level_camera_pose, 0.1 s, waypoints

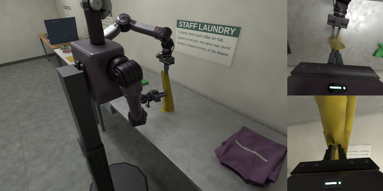R 145 695 1106, 86 14 48, -49 0 87, 18. L 149 508 1116, 0 100 0, -60 0 80, 2. Base. Camera 1693, -2 54 84, 100 4 0
R536674527586514548451500587018 L537627529500600500440500580002 B500500500

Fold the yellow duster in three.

R536673527586513548451500587018 L537627529500600500441500581004 B500499500
